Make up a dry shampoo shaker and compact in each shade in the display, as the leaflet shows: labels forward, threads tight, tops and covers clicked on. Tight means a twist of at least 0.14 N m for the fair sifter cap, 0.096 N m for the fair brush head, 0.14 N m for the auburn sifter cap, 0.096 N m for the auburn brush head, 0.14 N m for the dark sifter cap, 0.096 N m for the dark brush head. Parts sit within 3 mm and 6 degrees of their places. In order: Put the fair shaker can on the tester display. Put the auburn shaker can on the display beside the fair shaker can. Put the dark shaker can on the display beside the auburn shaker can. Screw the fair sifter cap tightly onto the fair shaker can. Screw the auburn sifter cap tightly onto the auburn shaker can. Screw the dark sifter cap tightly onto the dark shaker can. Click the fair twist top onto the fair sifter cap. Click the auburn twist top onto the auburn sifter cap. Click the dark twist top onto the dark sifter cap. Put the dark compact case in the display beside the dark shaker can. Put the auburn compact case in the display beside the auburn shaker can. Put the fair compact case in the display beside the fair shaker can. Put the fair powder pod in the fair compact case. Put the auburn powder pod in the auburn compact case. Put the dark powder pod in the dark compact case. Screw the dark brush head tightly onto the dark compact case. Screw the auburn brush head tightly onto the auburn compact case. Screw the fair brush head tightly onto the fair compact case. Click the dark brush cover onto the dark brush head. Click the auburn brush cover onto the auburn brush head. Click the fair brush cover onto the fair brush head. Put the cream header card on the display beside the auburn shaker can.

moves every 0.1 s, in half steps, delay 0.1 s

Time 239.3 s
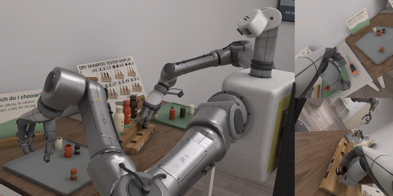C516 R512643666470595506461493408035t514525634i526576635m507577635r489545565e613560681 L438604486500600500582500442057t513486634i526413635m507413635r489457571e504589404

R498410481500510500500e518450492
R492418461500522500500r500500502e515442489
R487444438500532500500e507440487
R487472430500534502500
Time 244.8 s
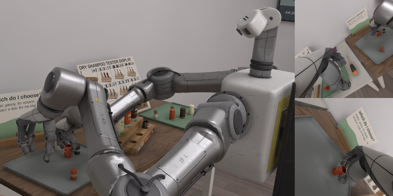C516 R439645590515593535420491560030t515527634i526573635m507573635r489543571e523582610 L438604486500600500582500442057t513486634i526413635m507413635r489457571e504589404

Rt500500499i500498499
Rt500506498i499495498m499496498
Rt501512496i498492498m499493497r500500497
Rt502518495i498491498m499492497
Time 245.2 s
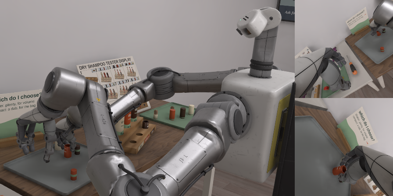C516 R439645589515593534420491560022t515530634i526569635m507568636r489543571e523582610 L438604486500600500582500442057t513486634i526413635m507413635r489457571e504589404

R502494500t501517495r500500497
R504472501t501517495i499490497r500500497
R504446501500498500500t501516495r500500497
R505414503501492496500t501516495r500500497
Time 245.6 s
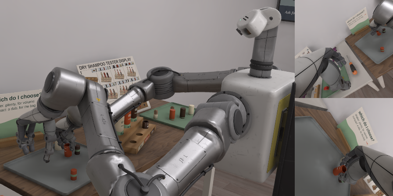C516 R439643589515593534420491560020t516532634i526569636m506567635r489543567e523581610 L438604486500600500582500442057t513486634i526413635m507413635r489457571e504589404

R509396506502480490500t501516495r500501497e501432523
R526404522502462482500t501516495r500501497
R544426541499446475500t500516495r500501497
R565470557496438470500t500516495r500501498
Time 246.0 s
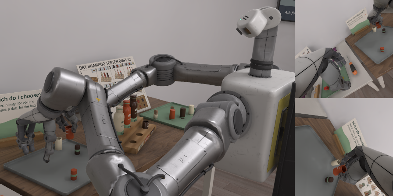C516 R441625591516591538412496547019t516532634i526569636m506567635r489544563e524569618 L438604486500600500582500442057t513486634i526413635m507413635r489457571e504589404

R580508563492434470500t500516495 L503496503
R596528548488434471500t500516495r500502499e573498613
R607526526486436472500t500516495e579498604
R616520503481436475500t500516495e577502587
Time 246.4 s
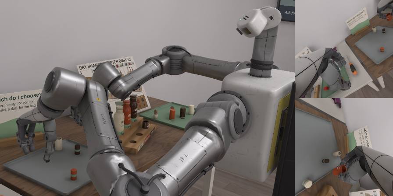C516 R456623603515589542401516502019t516532634i526569636m506567635r489546561e538565643 L438604486500600500582500442057t513486634i526413635m507413635r489457571e504589404

R620516488479436477500t500516495e579504579
R619512481476436480500t500516496
R618512483472438486500t500516496
R618512504471438492500t500516495
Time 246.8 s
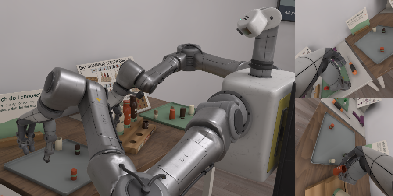C516 R479627601510593537415527455019t516532634i526569636m506567635r489547560e555565660 L438604486500600500582500442057t513486634i526413635m507413635r489457571e504589404

R612516531472438496500t500516495
R585516568473436500500t500516495
R556516598472436504500t499516495i498489497
R531516618473438510500t499516495
